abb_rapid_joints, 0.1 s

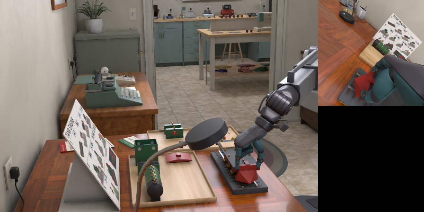R joints -45 86 221 -31 -65 60, 646 484 87, -1 1 -100, 99 -13 -1, 30, tips 15 11 122, 15 81 123, 7 32 70, -8 28 64, -17 31 57. Torso joints 586. Base. Camera 1209 1696 659, -21 -94 -26, -97 23 -3
MoveAbsJ [-45.0,85.8,221.4,-30.9,-65.5,60.2], vmax, fine, tool0;
g_MoveTo 30.3;
Set_thumb [15.3,11.2,122.3];
Set_index [15.3,80.8,123.1];
Set_middle [6.9,32.2,69.7];
Set_ring [-7.7,28.5,64.5];
Set_little [-17.0,31.0,56.8];
Set_torso [586.3];
Set_base [0.0,0.0,0.0];

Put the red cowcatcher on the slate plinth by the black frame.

MoveAbsJ [-44.9,85.8,221.6,-30.9,-65.4,60.2], vmax, fine, tool0;
g_MoveTo 16.4;
Set_thumb [15.4,12.6,122.3];
Set_index [15.3,78.8,123.1];
Set_middle [6.9,32.3,69.7];
Set_ring [-7.7,28.5,64.4];
Set_little [-16.6,31.1,57.5];
Set_base [0.1,0.0,0.0];
